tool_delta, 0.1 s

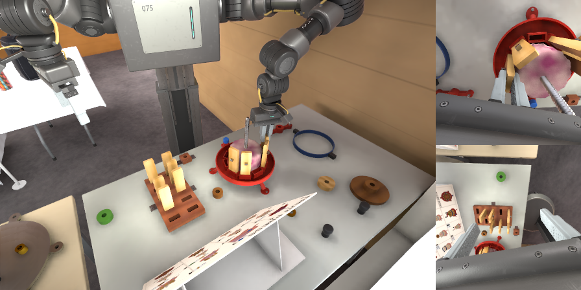R -363 288 478, 0 100 0, -73 0 69, 110. L 154 519 635, 0 100 0, -97 0 -25, 11. Base. Camera 669, -2 65 76, 100 3 0

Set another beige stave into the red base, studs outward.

R500500500 L500500501500500500514 B500500500
